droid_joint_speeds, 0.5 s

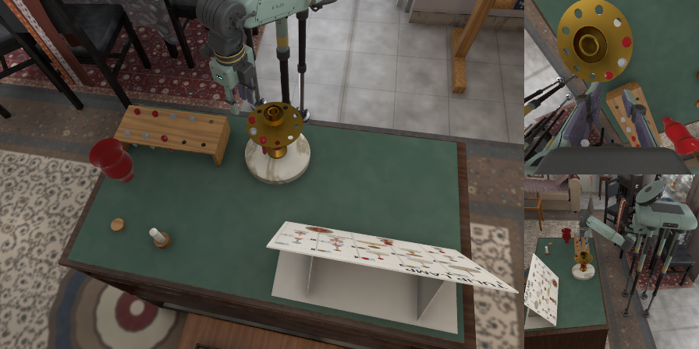R joints -82 110 66 94 67 111 85, 626 240 240, 0 0 -100, 96 -27 0, 36. Torso joints 610. Base. Camera 1116 559 920, -41 -25 -88, -37 92 -9

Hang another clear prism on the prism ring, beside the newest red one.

[0.17, -0.04, 0.00, 0.45, -0.09, -0.17, -0.16, 0.70, 0.000, 0.000, 0.000, 0.000]
